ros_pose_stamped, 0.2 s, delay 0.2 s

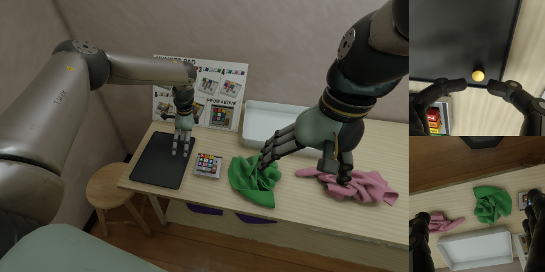R 396 -76 1130, 0 0 -100, 0 100 0, 126, tips 0 -75 145, 23 74 147, 0 74 147, -23 74 147. L 614 295 835, -6 -1 -100, 99 15 -6, 23, tips 0 22 129, 23 -103 129, 0 -20 130, -23 -102 129. Base. Camera 130 29 1452, 63 24 -74, 35 -93 0
right_pose: {position: {x: 0.3961, y: -0.0757, z: 1.1297}, orientation: {x: 0.000, y: -1.000, z: 0.001, w: 0.001}}
right_gripper: {position: 0.1261}
right_thumb: {thumb_x: 0.0000, thumb_y: -0.0753, thumb_z: 0.1451}
right_index: {index_x: 0.0230, index_y: 0.0736, index_z: 0.1467}
right_middle: {middle_x: 0.0000, middle_y: 0.0736, middle_z: 0.1467}
right_ring: {ring_x: -0.0230, ring_y: 0.0736, ring_z: 0.1467}
left_pose: {position: {x: 0.6141, y: 0.2946, z: 0.8353}, orientation: {x: -0.650, y: -0.759, z: 0.022, w: 0.020}}
left_gripper: {position: 0.0234}
left_thumb: {thumb_x: 0.0000, thumb_y: 0.0215, thumb_z: 0.1289}
left_index: {index_x: 0.0230, index_y: -0.1031, index_z: 0.1287}
left_middle: {middle_x: 0.0000, middle_y: -0.0195, middle_z: 0.1304}
left_ring: {ring_x: -0.0230, ring_y: -0.1024, ring_z: 0.1292}
base: {forward: 0.0000, left: 0.0000, turn_left: 0.000}

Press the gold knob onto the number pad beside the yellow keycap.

right_pose: {position: {x: 0.3962, y: -0.0757, z: 1.1297}, orientation: {x: 0.000, y: -1.000, z: 0.001, w: 0.001}}
left_pose: {position: {x: 0.6134, y: 0.2943, z: 0.8179}, orientation: {x: -0.648, y: -0.761, z: 0.022, w: 0.020}}
left_gripper: {position: 0.0236}
left_thumb: {thumb_x: 0.0000, thumb_y: 0.0213, thumb_z: 0.1289}
left_index: {index_x: 0.0230, index_y: -0.1032, index_z: 0.1291}
left_middle: {middle_x: 0.0000, middle_y: -0.0194, middle_z: 0.1310}
left_ring: {ring_x: -0.0230, ring_y: -0.1022, ring_z: 0.1294}
base: {forward: 0.0001, left: 0.0000, turn_left: 0.000}
